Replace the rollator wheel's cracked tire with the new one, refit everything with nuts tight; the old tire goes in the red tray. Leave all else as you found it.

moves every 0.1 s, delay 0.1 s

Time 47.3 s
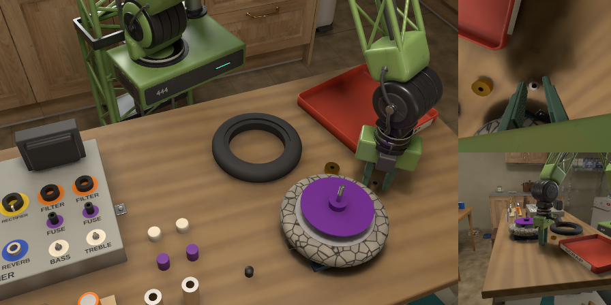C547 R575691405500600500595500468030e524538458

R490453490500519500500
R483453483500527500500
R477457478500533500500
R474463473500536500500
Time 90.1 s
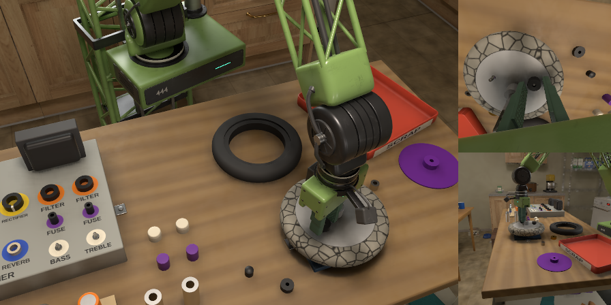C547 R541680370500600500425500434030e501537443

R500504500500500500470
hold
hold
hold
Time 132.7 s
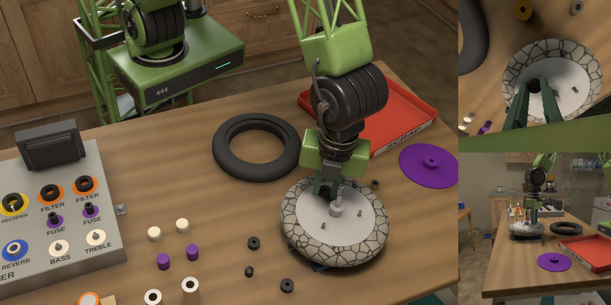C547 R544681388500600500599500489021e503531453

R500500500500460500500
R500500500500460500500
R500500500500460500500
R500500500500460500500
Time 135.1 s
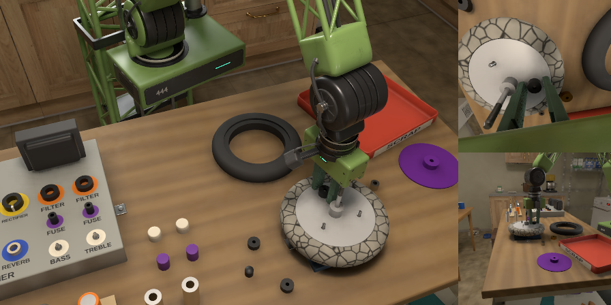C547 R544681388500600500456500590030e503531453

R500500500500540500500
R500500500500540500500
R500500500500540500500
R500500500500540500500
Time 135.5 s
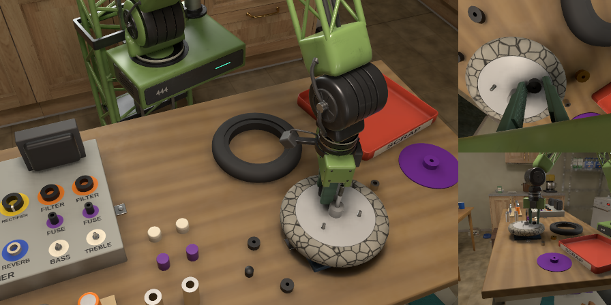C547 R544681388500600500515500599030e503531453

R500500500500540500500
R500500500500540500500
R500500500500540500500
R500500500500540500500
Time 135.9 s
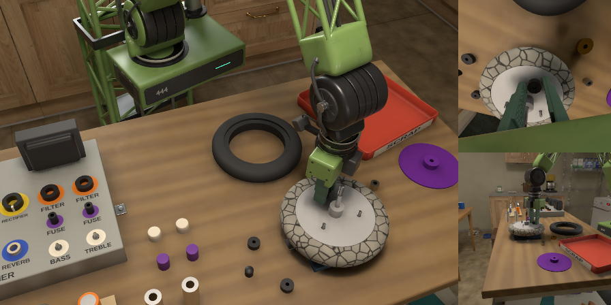C547 R544681388500600500569500573030e503531453

R500500500501540500500
R500500500500540500500
R500500500500540500500
R500499500500540500500
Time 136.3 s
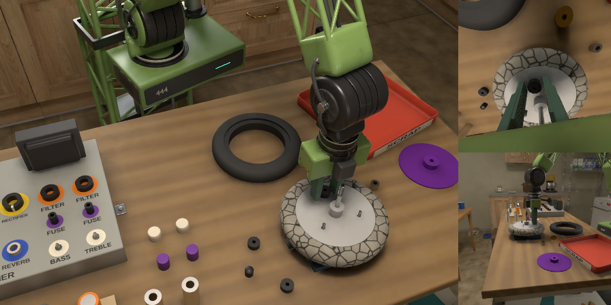C547 R544681388500600500598500521030e503531453

R500500500500540500500
R500500500500540500500
R500500500500539500500
R500500500500539500500
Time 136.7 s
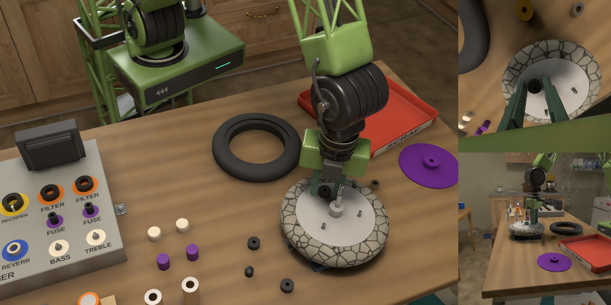C547 R544681388500600500592500462030e503531453

R500500500500540500500
R500500500500540500500
R500500500500540500500
R500500500500540500500
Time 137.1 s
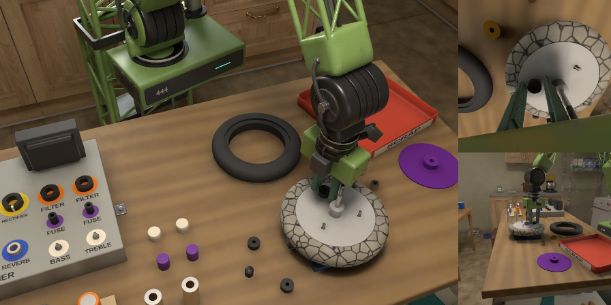C547 R544681388500600500555500416030e503531453

R500500500500540500500
R500500500500540500500
R500500500500541500500
R500500500500541500500
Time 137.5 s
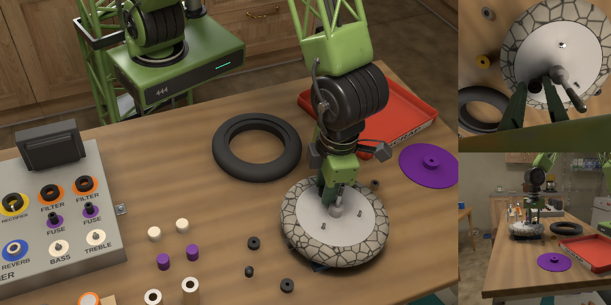C547 R544681388500600500497500400030e503531453

R500500500500541500500
R500500500500541500500
R500500500500541500470
R500500500500531500500
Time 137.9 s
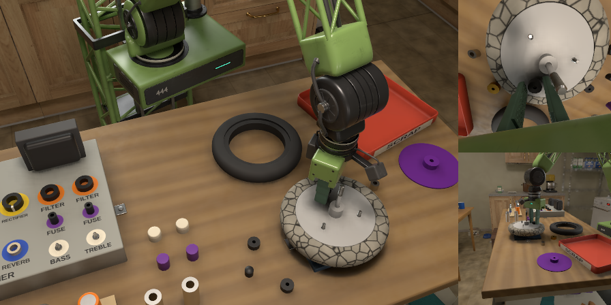C547 R544681388500600500439500421029e503531453

R500500500500514500500
hold
hold
hold
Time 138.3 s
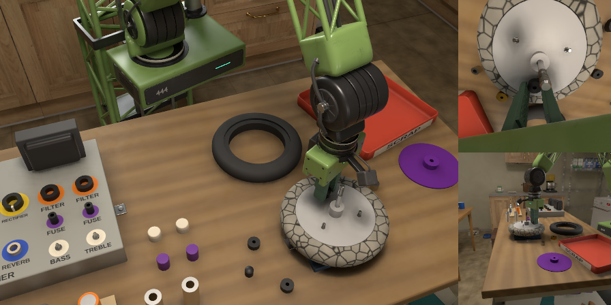C547 R544681388500600500430500429021e503531453

R500500500500483500500
R500500500500465500500
R500500500500459500500
R500500500500459500500
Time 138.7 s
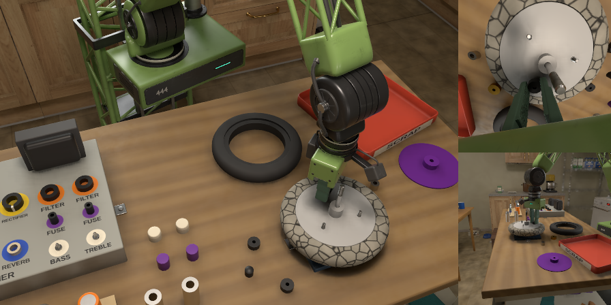C547 R544681388500600500464500407021e503531453

R500500500500459500500
R500500500500459500500
R500500500500459500500
R500500500500459500500
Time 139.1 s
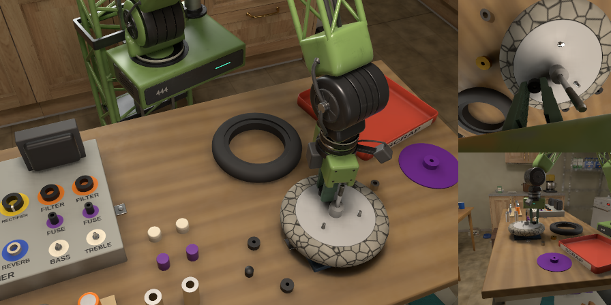C547 R544681388500600500525500403021e503531453

R500500500500460500500
R500500500500460500500
R500500500500460500500
R500500500500460500500
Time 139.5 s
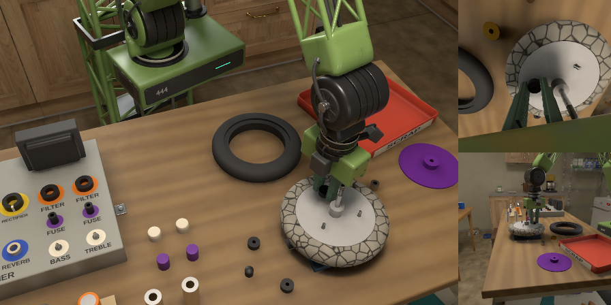C547 R544681388500600500576500435021e503531453

R500500500500460500500
R500500500500460500500
R500500500500460500500
R500500500500460500500
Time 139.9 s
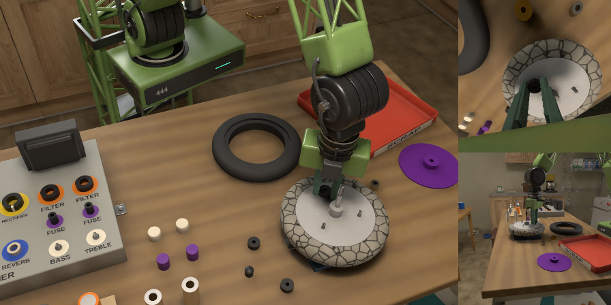C547 R544681388500600500599500489021e503531453

R500500500500460500500
R500500500500460500500
R500500500500460500500
R500500500500460500500
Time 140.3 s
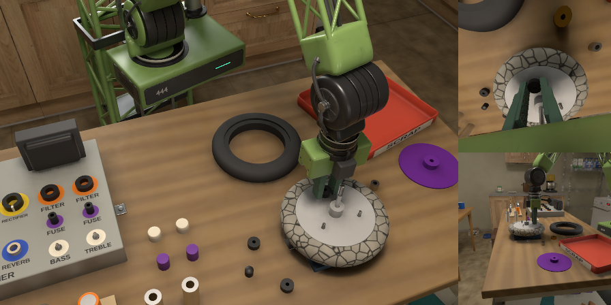C547 R544681388500600500588500547021e503531453

R500500500500460500500
R500500500500460500500
R500500500500460500500
R500500500500460500500
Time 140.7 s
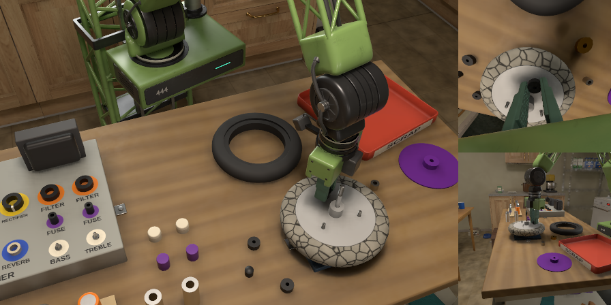C547 R544681388500600500545500589021e503531453

R500500500500460500500
R500500500500460500500
R500500500500460500500
R500500500500460500500
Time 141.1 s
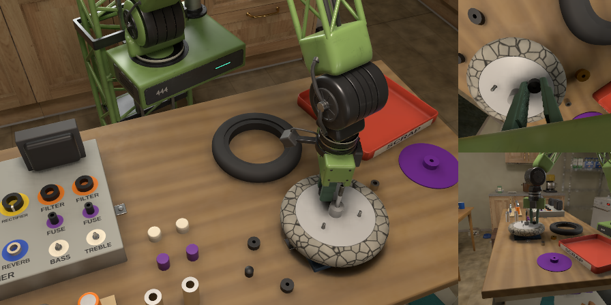C547 R544681388500600500487500599021e503531453

R500500500500460500500
R500500500500460500500
R500500500500460500500
R500500500500467500510
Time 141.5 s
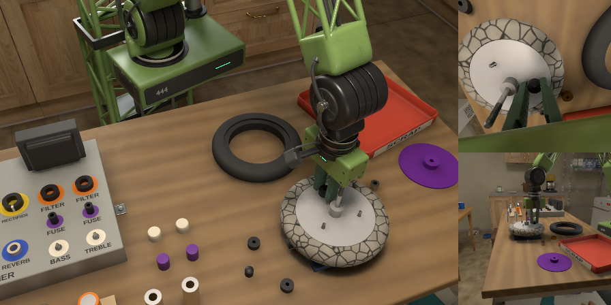C547 R544681388500600500433500574021e503531453

R500500500500482500509
hold
hold
R500500500500506500500
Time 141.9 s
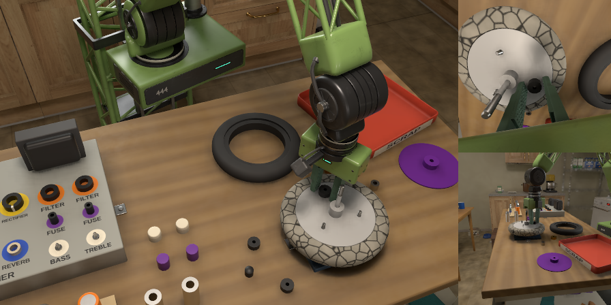C547 R544681388500600500422500562030e503531453

R500500500500522500500
R500500500500535500500
R500500500500539500500
R500500500500540500500
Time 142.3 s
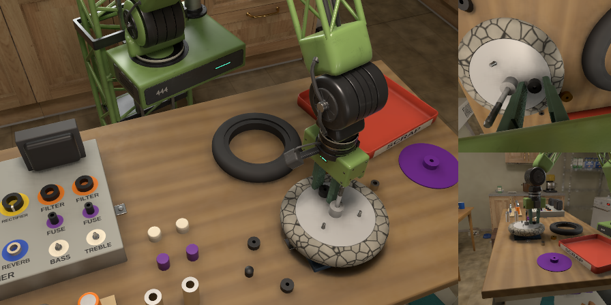C547 R544681388500600500456500590030e503531453

R500500500500540500500
R500500500500540500500
R500500500500540500500
R500500500501540500500
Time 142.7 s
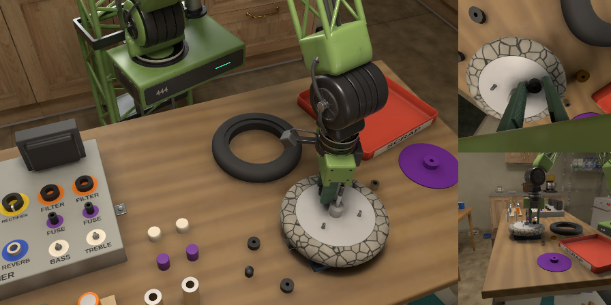C547 R544681388500600500515500599030e503531453

R500500500501540500500
R500500500500540500500
R500500500500540500500
R500500500500540500500
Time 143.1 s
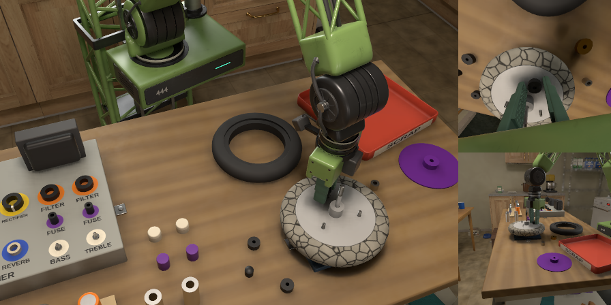C547 R544681389500600500568500573030e503531453

R500500499500540500500
R500500500500540500500
R500500500500540500500
R500500500500540500500
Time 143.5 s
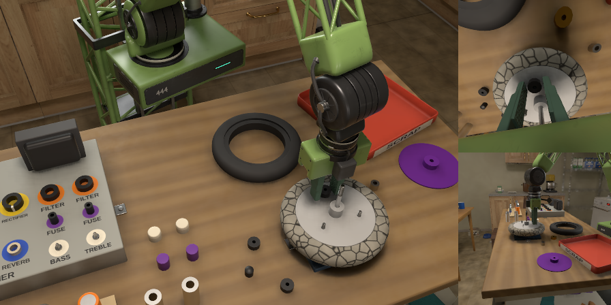C547 R544681388500600500598500521030e503531453

R500500500500540500500
R500500500500540500500
R500500500500540500500
R500500500500540500500
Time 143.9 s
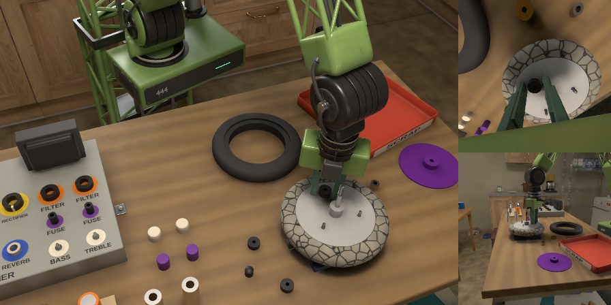C547 R544681388500600500592500462030e503531453

R500500500500539500500
R500500500500539500500
R500500500500540500500
R500500500500540500500
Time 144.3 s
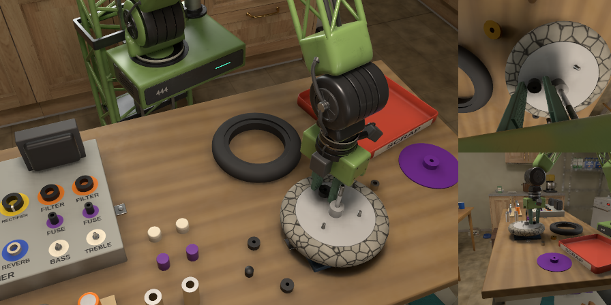C547 R544681388500600500555500416030e503531453

R500500500500540500500
R500500500500540500500
R500500500500541500500
R500500500500541500500
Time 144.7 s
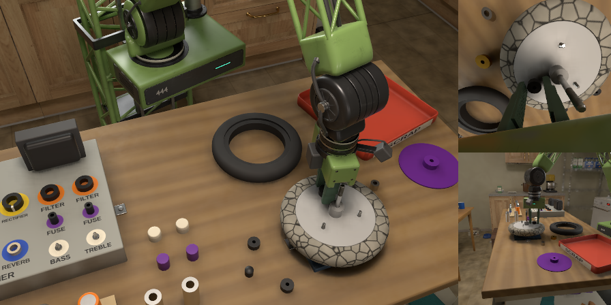C547 R544681388500600500497500400030e503531453

R500500500500541500500
R500500500500542500500
R500500500500542500470
R500500500500530500500
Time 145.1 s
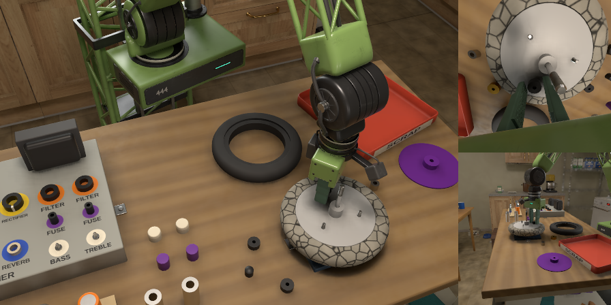C547 R544681388500600500439500421030e503531453

R500500500500513500500
R500500500500503500500
hold
hold
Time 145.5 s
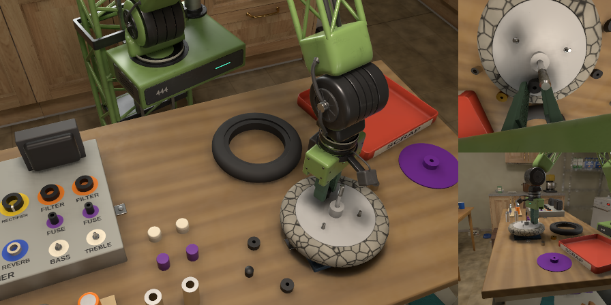C547 R544681388500600500430500429021e503531453

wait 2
R500500500500483500500
R500500500500466500500
R500500500500459500500
R500500500500459500500
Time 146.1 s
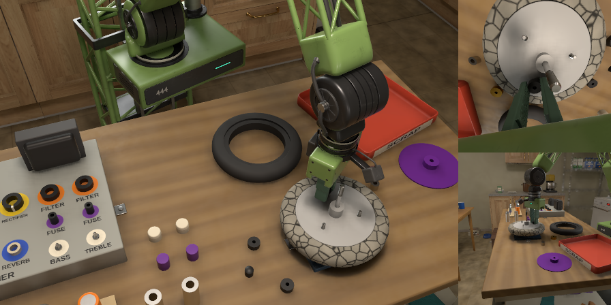C547 R544681388500600500456500410021e503531453

R500500500500459500500
R500500500500459500500
R500500500500459500500
R500500500500459500500
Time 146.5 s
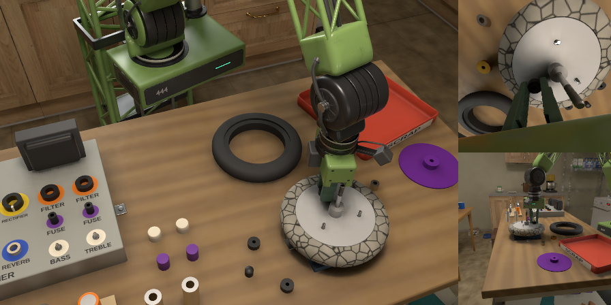C547 R544681388500600500517500401021e503531453

R500500500500459500500
R500500500500459500500
R500500500500459500500
R500500500500459500500
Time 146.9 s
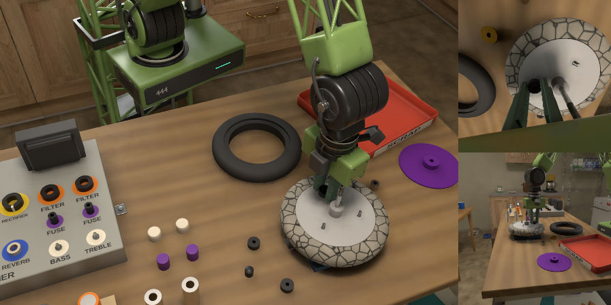C547 R544681388500600500571500429021e503531453

R500500500500459500500
R500500500500459500500
R500500500500460500500
R500500500500460500500
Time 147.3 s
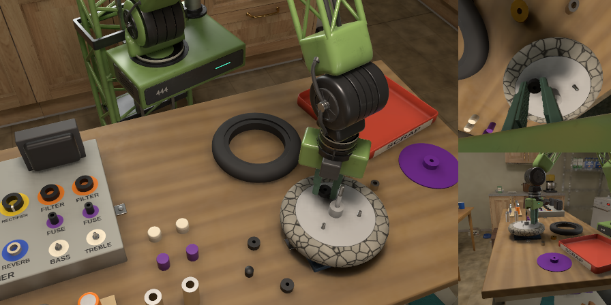C547 R544681388500600500599500483021e503531453

R500500500500459500500
R500500500500459500500
R500500500500459500500
R500500500500459500500
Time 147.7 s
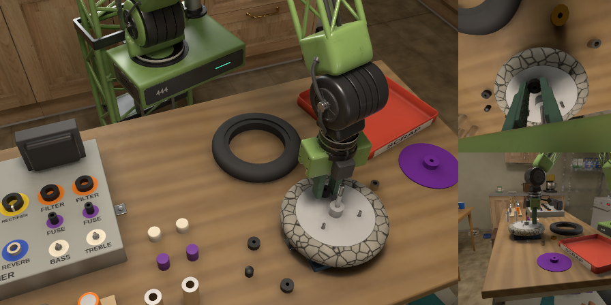C547 R544681388500600500590500543021e503531453

R500500500500459500500
R500500500500459500500
R500500500500459500500
R500500500500459500500
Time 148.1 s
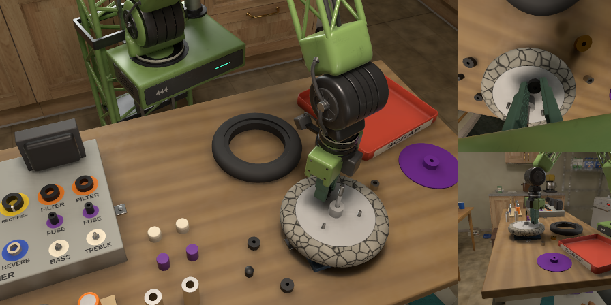C547 R544681388500600500548500588021e503531453

R500500500500459500500
R500500500500459500500
R500500500500459500500
R501500500500459500500
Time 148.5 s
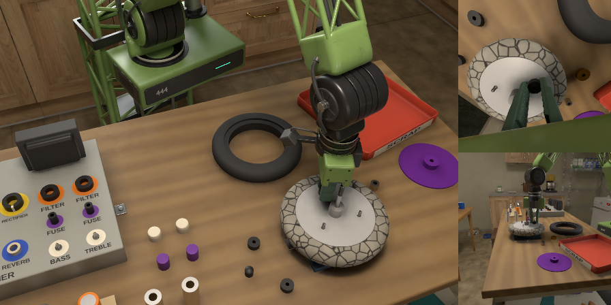C547 R544681388500600500489500599021e503531453

R500500500500459500500
R500500500500459500500
R500500500500459500500
R500500500500459500500
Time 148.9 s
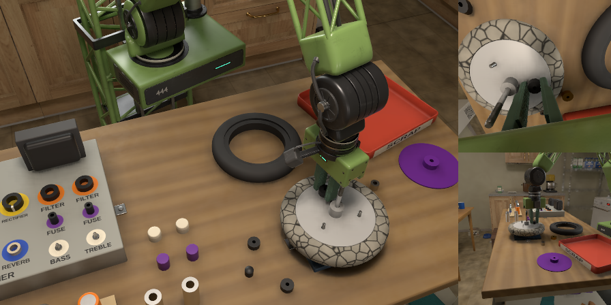C547 R544681388500600500433500574021e503531453

R500500500500459500500
R500500500500459500500
R500500500500459500500
R500500500500459500500
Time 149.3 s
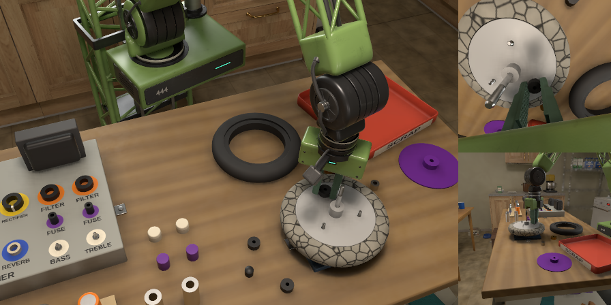C547 R544681388500600500402500521021e503531453

R500500500500459500500
R500499500500465500500
R500498500500480500500
R500496500
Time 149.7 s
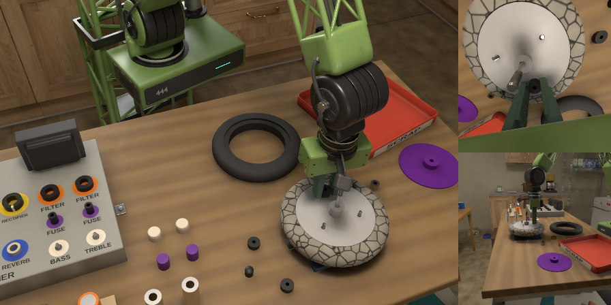C547 R544680388500600500405500468021e503531453

R500495500
R500496500
R500498500
R500499500
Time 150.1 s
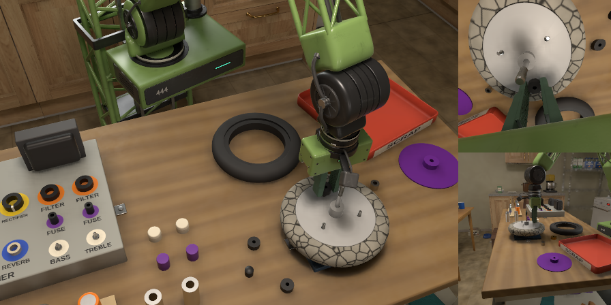C547 R544679388500600500406500466021e502530454

hold
hold
R500494500
R498488500500501500500
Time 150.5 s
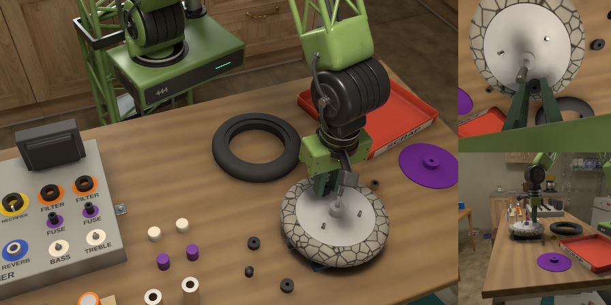C547 R544678388500600500406500466021e502530455

R485483499500510500500
R470484498500520500500
R458493497500530500500
R454504497500536500500
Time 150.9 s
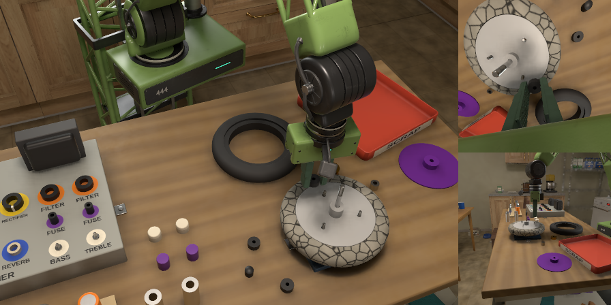C547 R533672388500600500400500493021e493526458

R454516497501539500500
R457523497500540501500
R465532497500539501500
R473538498500539500500
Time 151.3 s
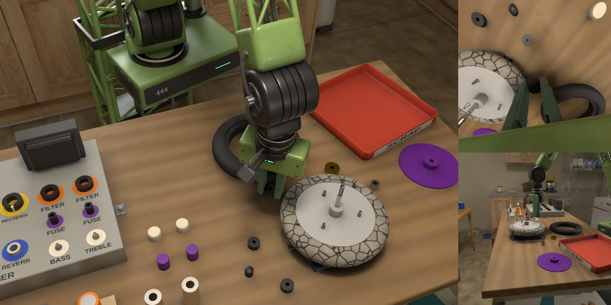C547 R515682386500600500414500550021e486527451

R484536499500540500500
R493530500500538501500
R498521500500529501500
R499513500500519500500
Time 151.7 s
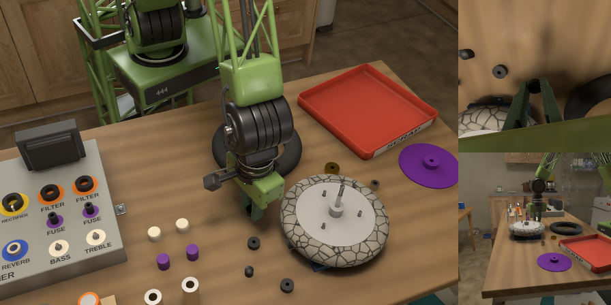C547 R510695386500600500451500587021e487533442

R500506500500510500500
R500503500500503500510
R500501500500500500509
R500500500
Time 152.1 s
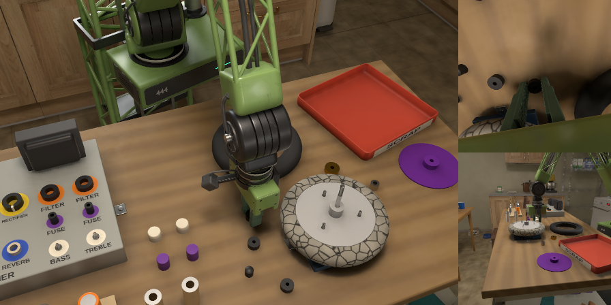C547 R510697386500600500459500591030e488534441

hold
hold
hold
R500489500
R501477500500502500508
